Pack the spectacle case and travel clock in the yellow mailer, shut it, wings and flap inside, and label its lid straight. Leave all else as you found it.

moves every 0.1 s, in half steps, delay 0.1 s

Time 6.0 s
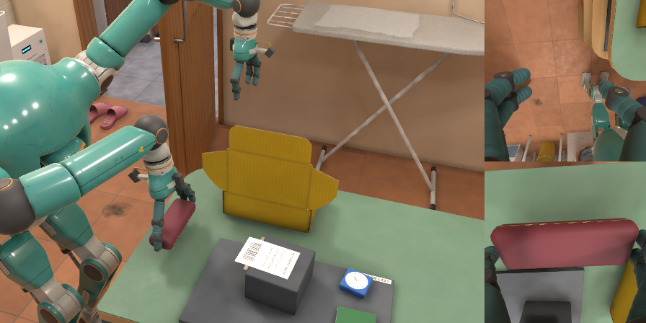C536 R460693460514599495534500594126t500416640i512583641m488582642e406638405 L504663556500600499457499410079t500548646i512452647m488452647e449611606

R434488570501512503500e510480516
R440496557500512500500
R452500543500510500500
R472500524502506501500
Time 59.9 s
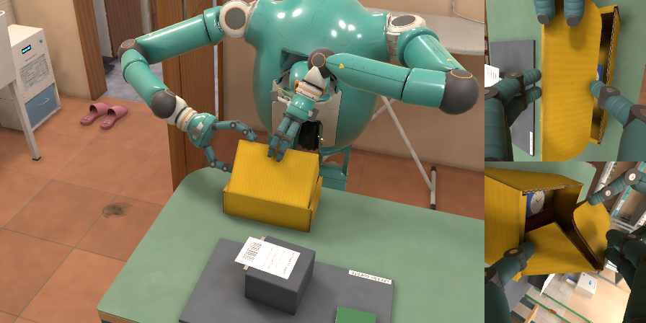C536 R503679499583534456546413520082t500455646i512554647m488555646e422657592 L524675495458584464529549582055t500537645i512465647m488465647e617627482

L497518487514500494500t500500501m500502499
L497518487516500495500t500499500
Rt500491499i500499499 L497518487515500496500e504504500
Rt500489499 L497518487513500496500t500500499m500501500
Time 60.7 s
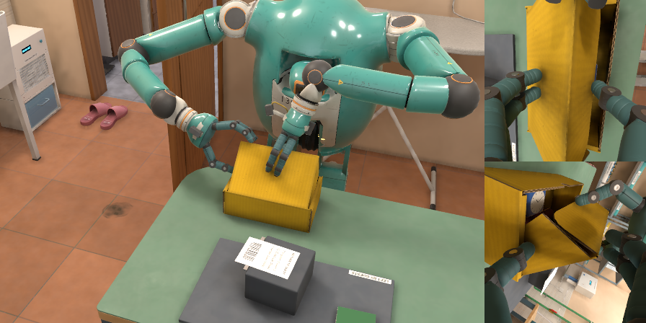C536 R503679499583534456546413519081t500455646i512553647m488553646e422657592 L523681492464591480532532589055t500538646i512467646m488464646e617629482

R499500497500500500500t500480498 L499500497500500500500m500505500
R499502497t500479498
Rt500479498 Lm500506500
Rt500480497
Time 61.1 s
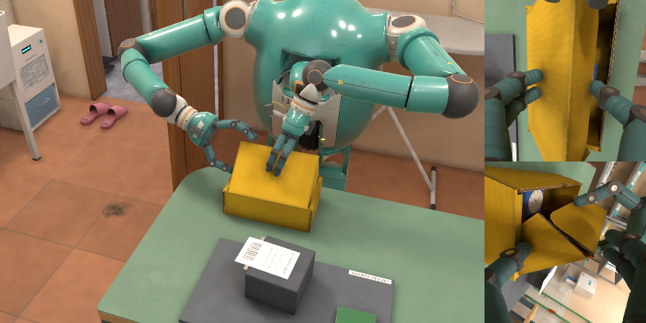C536 R503678499583534456546413520086t500450646i512553647m488553646e422657592 L523681492464591479532533589054t500537645i512467646m488465646e617629482

hold
Rt500480497 L500504500i500502500m500505500
R496516498 L501512503497500501500t500496500m500504500
R494520499t500479496 L502522505495500502500t500498500i500501500
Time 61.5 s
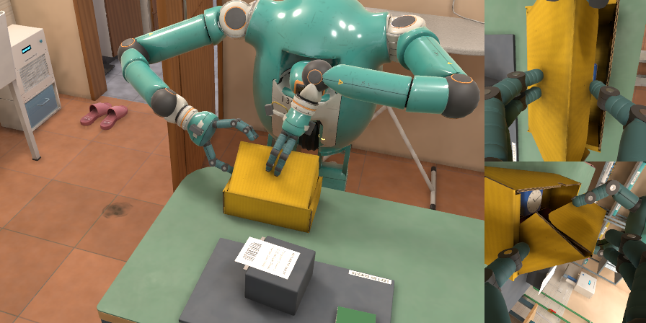C536 R503678499583533456546413520087t500449646i512553647m488553646e422657592 L523681492463590478531534589054t500536645i512467646m488464646e617629482

L504526509487500504500m500503500
Rt500477496 L505526512484500505500t500499500i500500501m500502500
R489506504t500475496 L503516508504500497500t500499500i500500501m500501500
R479490507t500474495 L503506504532498489500t500499500i500500499m500501500
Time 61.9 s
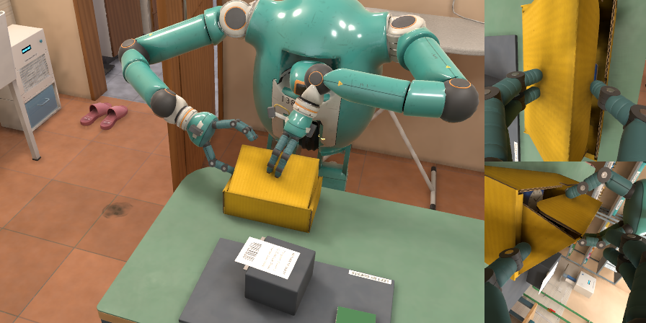C536 R503678499583533456546413520087t500449646i512553647m488553646e422657593 L524685495461588473531540586057t500538646i512466647m488462646e617632482

R460472518t500475495 L501502503548498484500t500501500i500499499m500499500
R444456523503500499500t500496499i500497500m500496501 L501504503554500482500t500502499i500497499m500499500
R450460493507504495500t500523503i500489500m500488500e493474510 L501508503555500483500t500503499i500495500m500498500
R464480446512510490500t500527504i500489500m500488500e503496468 L500514504553500484500t500504500i500493501m500497501
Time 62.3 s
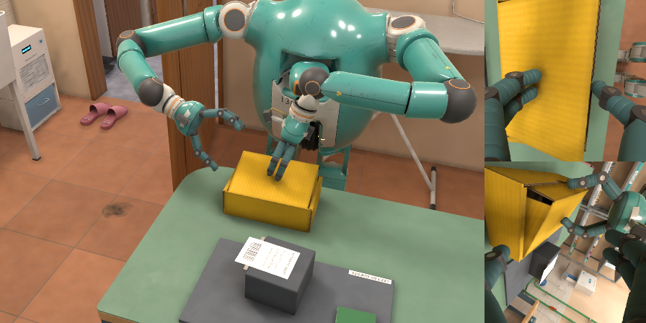C536 R493671501583534455545412517099t500434644i512550647m488550647e420651598 L525685496473596506533503594062t500540645i512464646m488458646e615632482

R480500410513512488500t500520502i500489500m500489500e513520430 L499514502537500489500
R492510391513512488500i500488500m500488500e522528412
R498518387515512488500i500488500m500488500e530528405 L501508503505500498500i500498500
R497514386513514487500t500504500i500488500m500488500e533520407 Lm500502501
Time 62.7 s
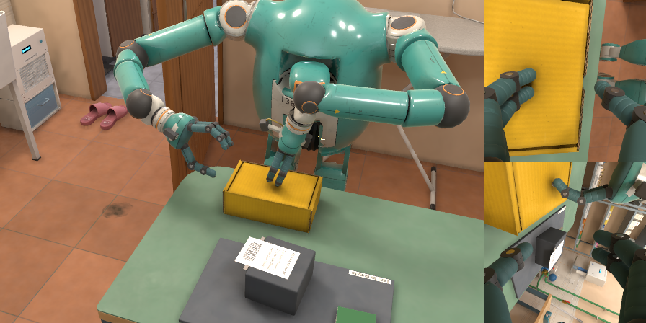C536 R490672479582531452538407504065t500453646i512536647m488535647e424656580 L525686496478595520533487594069t500543645i512459647m488455647e613635482

R495514386515516488500t500508500i500488500m500488500 L499502502
R492516386515516488500t500510500i500494500m500495500 Lm500502500
R492512391513514488500t500511500i500494500m500495500 Lm500503500
R494514401512512490500t500512500i500496500m500497500
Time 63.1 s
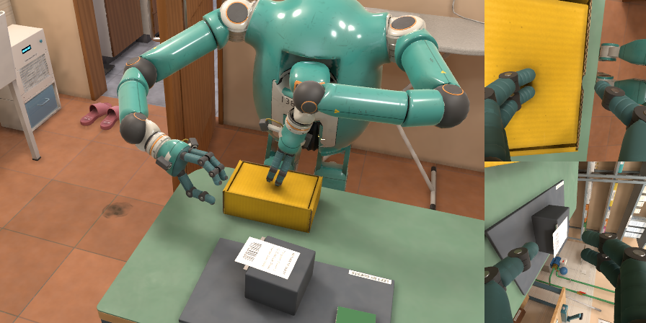C536 R489674455580529447528405491046t500463646i512526647m488526647e434660560 L525686496479595521533487594069t500543646i512458647m488457647e613635482

R497512418511512492500t500512500
R499512435511510492500t500502499i500497499m500497499e540490446
R499510462t500508498i500493498m500492498e525490468
R498504486501504498500t500502500i500499500m500499500e509496491
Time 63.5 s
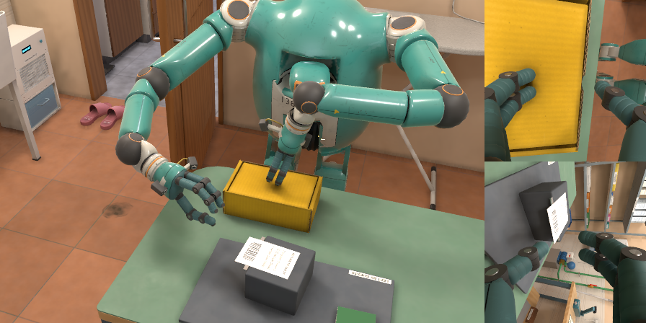C536 R488676440578528445522404483033t500471645i512522646m488522646e443658548 L525687496479595521533487594068t500543646i512458647m488458647e613635482

Rt500509498i500495499m500496499e501502503
Rt500501501i500503501m500504501
Rt500501501
hold
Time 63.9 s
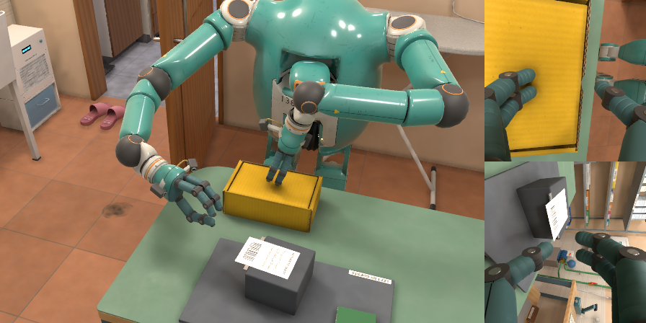C536 R488676440578528444522404483028t500476645i512521646m488521646e443658548 L525687497479595521533487594068t500543646i512458647m488458647e613635482

L500502500
hold
R500502500 L500504500m500499500
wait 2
L500506500
R498502499 L500508500
L502510501
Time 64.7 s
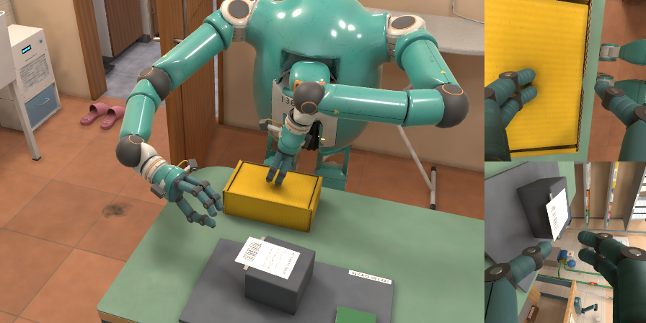C536 R488676440578528444522404483029t500476646i512522647m488523646e443659548 L524687496478595521533487594067t500543646i512458647m488459646e613635482

L502510501m500498500
L502510501
L502512501
Lm500497501
hold
Lm500496502
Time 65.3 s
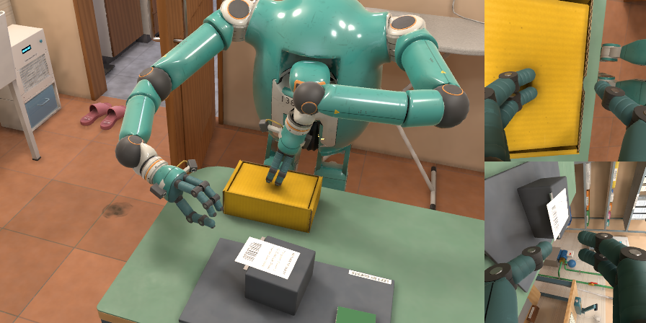C536 R488677440578528444522404483029t500476646i512522647m488523646e444659548 L524687496478596520533488594067t500543646i512458647m488459646e613635482

L502512501
hold
Lm500496502
Lm500495502
R508508493t500501500i500499500m500499500
R524522483 Lm500495502
R539534475 Lm500494502
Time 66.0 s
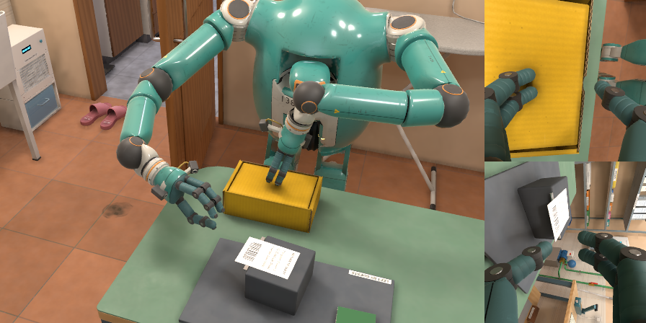C536 R490679439578528444522404483028t500477646i512522647m488523646e446660547 L524687496478596520533488594067t500543646i512458647m488459646e613635482

R541538471
R539534472499500502500t500504500i500496500m500495500 Lm500494502
R532526476t500502499i500499500m500499500 Lm500493502
R528516480t500505498i500497499m500497499
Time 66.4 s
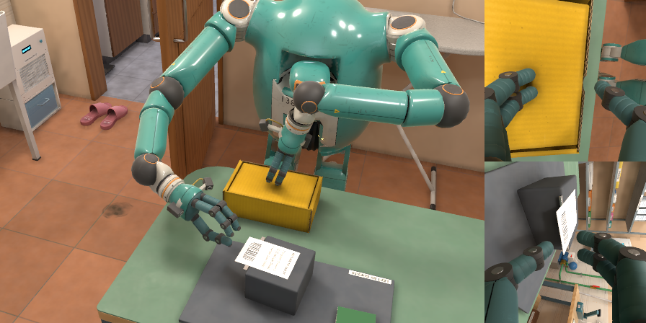C536 R499686433578528444522404484023t500479646i512520647m488520646e454663541 L525687496478596519533488594067t500543646i512458647m488459646e613635482

R525510481t500501500i500499500m500499500
R522508482t500504499i500497499m500497499
R521508481t500505499i500496499m500497499 Lm500492502
R517506484t500500501i500499500m500499500
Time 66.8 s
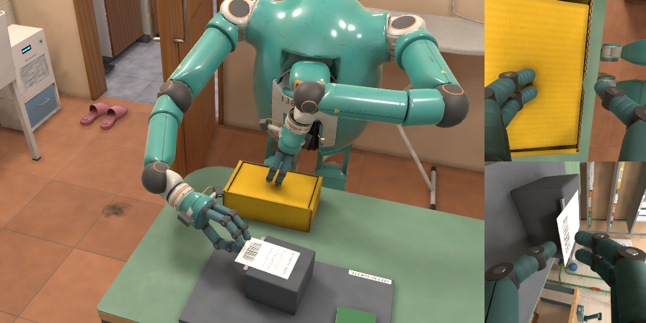C536 R504688430578528444523404484018t500483645i512517646m488518646e460663537 L525687496478596519533489594067t500543646i512458647m488459647e613635482

R509504491t500501500
Rt500497501i500501501m500500501
R498500499 Lm500491501
Rt500504501i500496501m500496501
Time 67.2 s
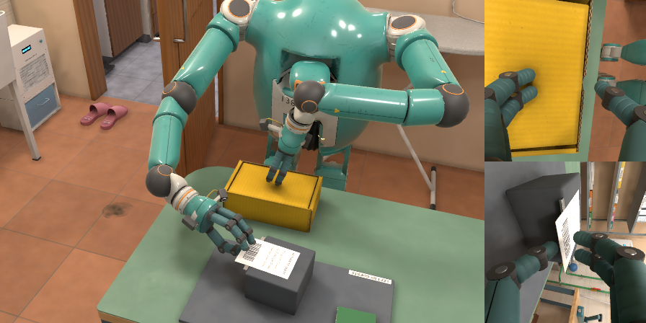C536 R505688429578528444523404484018t500482645i512518646m488518646e461663536 L525687496478596519533489594067t500543646i512458647m488459647e613635482

Rt500504500
Rt500505500i500495500m500495500
Rt500505500i500494500m500494500 Lm500491500
Rt500505500i500494500m500494500 Lm500490500
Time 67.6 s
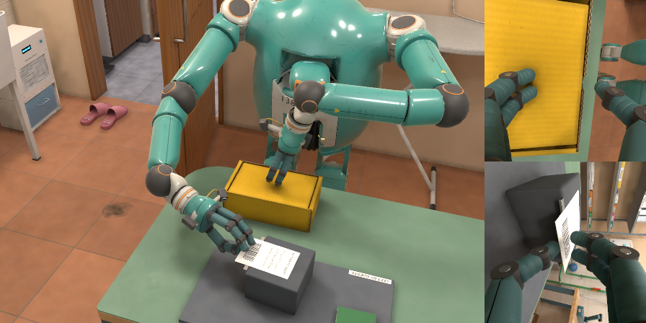C536 R505688429578528444523404484009t500487645i512513647m488513647e461663536 L525687497478596519533489594067t500543646i512458647m488459647e613635482

Rt500505500i500494500m500495500
Rt500505500i500494500m500494500
Rt500503500i500497500m500497500
Rt500503498i500497498m500497498
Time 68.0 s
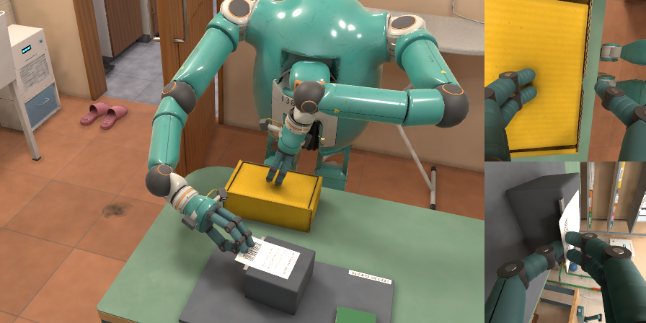C536 R505688429578528443523404484000t500491646i512507648m488508647e461663536 L525687497478596520533488594068t500543646i512458647m488458646e613635482

Rt500505497i500496497m500496497
Rm500496498
Rt500506498i500495498m500495499 Lm500490501
hold
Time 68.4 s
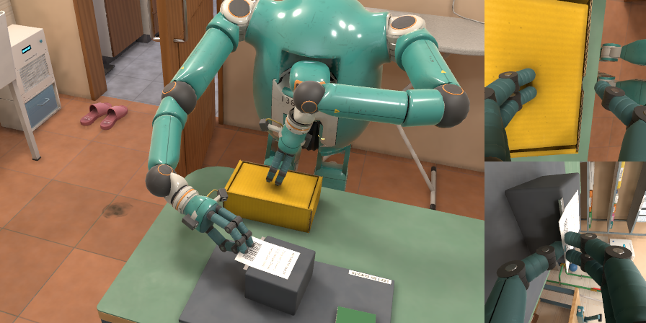C536 R505688429578528444523404484000t500492645i512507646m488507646e461663536 L525687497478596520533488594068t500543646i512458647m488458646e613635482

R496496500i500495499 L501502498t500492500i500508500m500505501
R493482501 L502482496t500488500i500512500m500511501
R487466503 L507464490500500496500t500488500i500512500m500512500
R481454506e468476511 L518456478492502489500t500488500i500512500m500512500
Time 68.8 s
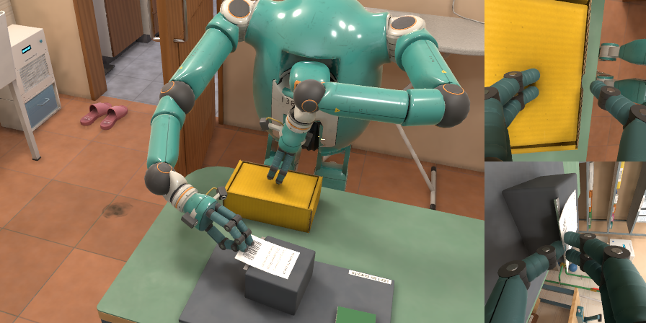C536 R504684429578528444523404484000t500493645i512506647m488507647e458661537 L526683495480596520532487594050t500534646i512467647m488466647e613633482

R482452509e468474511 L525462468486502484500t500498499i500502499m500502499
R482448509e470474512 L530468462485502481500t500491498i500507499m500507499
R486444520 L534468459483502480500t500496500i500504500
R496446543500498504500 L534470459484502479500t500492499i500507499m500507499
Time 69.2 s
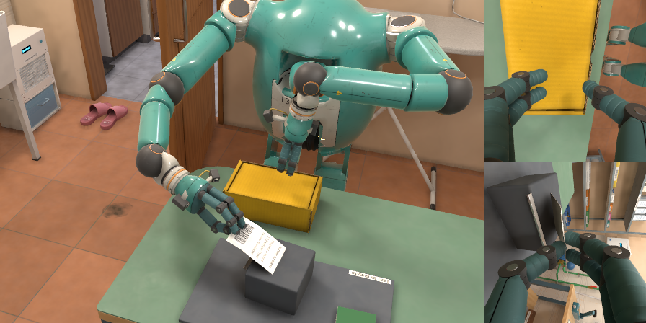C536 R500672432578528443523404484000t500493645i512506647m488507647e451656540 L532676487492599509533494594035t500525645i512474646m488473646e612624482

R509458567501496507500 L528476467487502482500t500500501i500501500m500502500
R520472584501494507500 L513488484t500496499i500504499m500503499
R528486592501494507500e442482562 L503498495496500498500t500502501i500499501m500500501
R529492593499494506500e447478561
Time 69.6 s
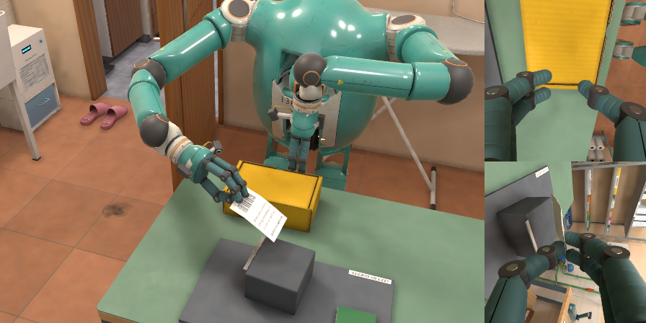C536 R504666449577533446529406484000t500493645i512506647m488507647e437652552 L536672483500600502533498594028t500522645i512478646m488476646e612620482

R529494593499492506500e452476559 Lm500500501
R528504595501492507500
R528502595501494507500
R528502595501494507500
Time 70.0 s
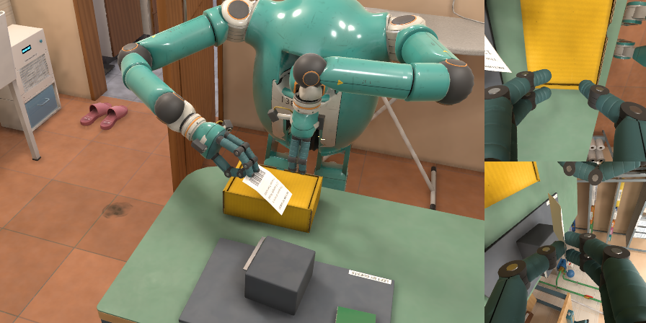C536 R510666469578537449534407485000t500493645i512506647m488507647e428646565 L536672482500600502533498594031t500525646i512476647m488476647e611620482

R529510593501492507500e473466549
R525520589500492509500
R516532571499494506500 L500502500
R501546538501496503500
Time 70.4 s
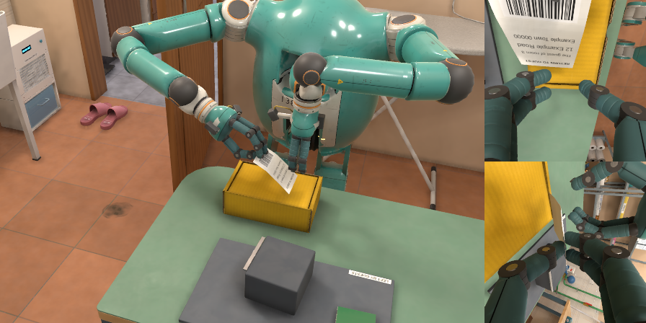C536 R514670488578541452540409487000t500493645i512506647m488507647e423640575 L536672483500600502533498594031t500525646i512476647m488476647e611620482

R489550513501498503500
R487548503502500505500
R490544502504500511500
R495534502506500519500
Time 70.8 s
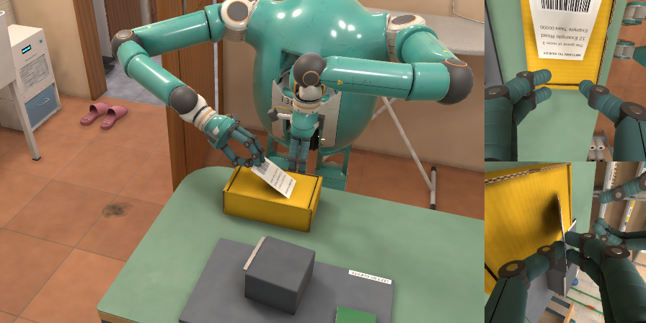C536 R512680490576545453544411486000t500493645i512506647m488507647e423644577 L536672483500600502533498594031t500525646i512476647m488476647e611620482

R497526501508500524500
R496524500511500528500e506454470
R496520500509500522500
R498508499503500513500
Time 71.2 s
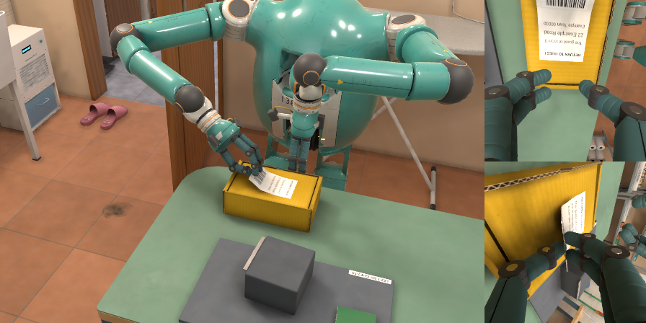C536 R511685490567560456558421481000t500493645i512506647m488507647e424636571 L536672483500600502533498594031t500525646i512476647m488476647e612620482

hold
hold
hold
hold
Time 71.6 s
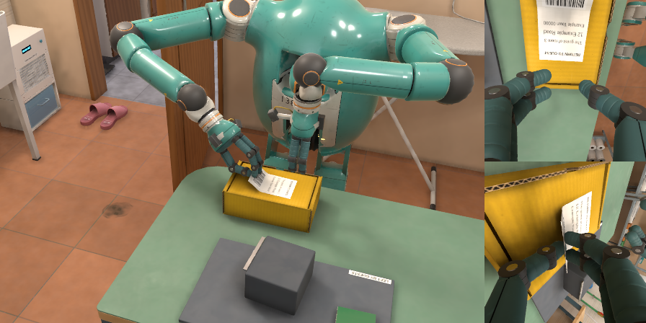C536 R511686490566561456560422481000t500493645i512506647m488506647e424636571 L536672483500600502533498594031t500525646i512476647m488476647e611620482

hold
hold
hold
L487514513503500499500
L473528527504500497500
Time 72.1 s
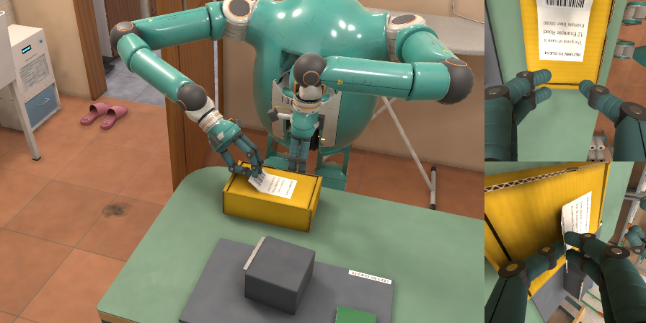C536 R511686490566561456560422481000t500493645i512506647m488506647e424636571 L535673484500600502533498594031t500525646i512476647m488476647e610621482

R500500500 L467534530504500497500
L466532528504500497500
L474534521
L482534513
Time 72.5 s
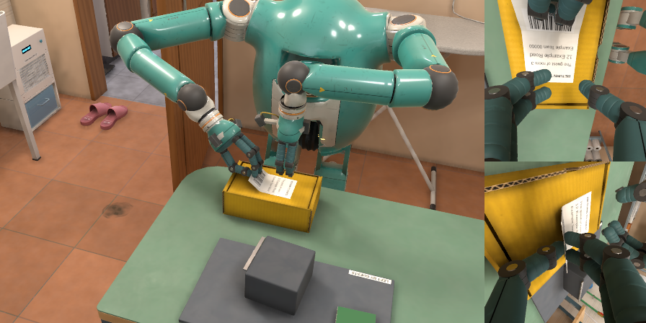C536 R511686490566561456560422481000t500493645i512506647m488506647e424636571 L528681490502600505533495594031t500525646i512476647m488476647e603625482

L487534507
L488532505
L492520503
hold
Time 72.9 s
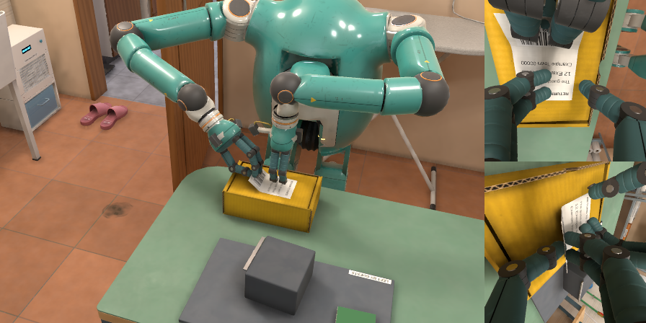C536 R511686490566561456560422481000t500493645i512506647m488506647e424636571 L526687491502600505533495594031t500525646i512476647m488476647e600628483

hold
hold
L500504500
L500508500
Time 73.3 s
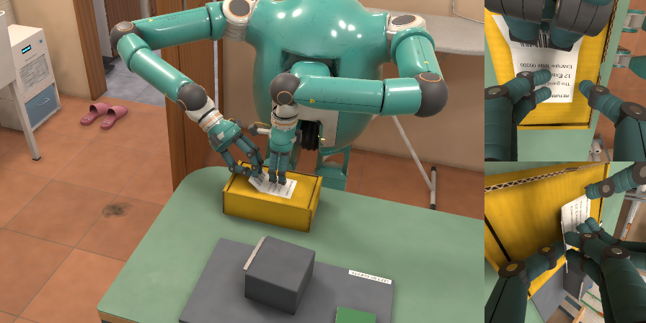C536 R511686490566561456560422481000t500493645i512506647m488506647e424636571 L526687491502600505533495594031t500525646i512476647m488476647e601628483

L500512500
L500512500
L500512500
L500514500
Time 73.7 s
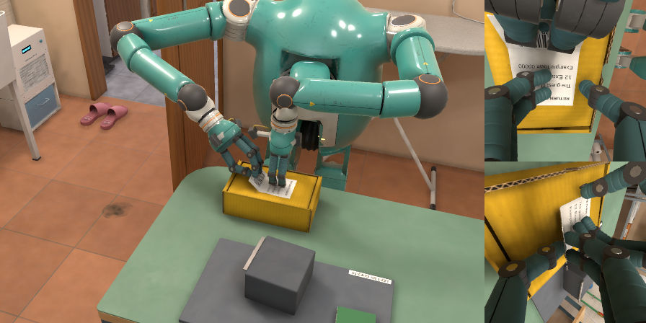C536 R512686490566561456560422481000t500492645i512506647m488507647e424636571 L526689491502600505533495594031t500525646i512477646m488476646e601630483

L502512501
Li500498501
Lm500498501
Li500497501
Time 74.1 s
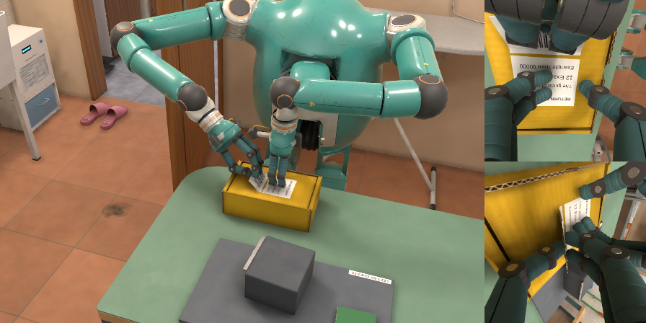C536 R512686490566561456560422481000t500492645i512506647m488507647e424636571 L526689491501600504533496594030t500525646i512478646m488477646e601630483

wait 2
R497494501t500503499i500498500m500497499 Li500496501m500498501
R495492502t500501500i500499500m500499500 Li500496502
R495490502t500499500i500502500m500502500 Lm500497502
R493490501t500498499i500503500m500504500
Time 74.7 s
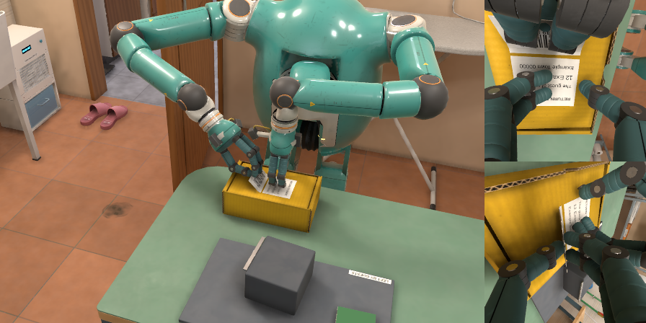C536 R511685491566561457560422481000t500491647i512506647m488506647e424636571 L526689491501600504533496594030t500525646i512477646m488477646e601630483

R493492501t500497499i500505500m500505500 Li500495502
R493494501t500495498i500509500m500509500
Rt500493498i500510500m500509500
Rt500494497 Li500495502
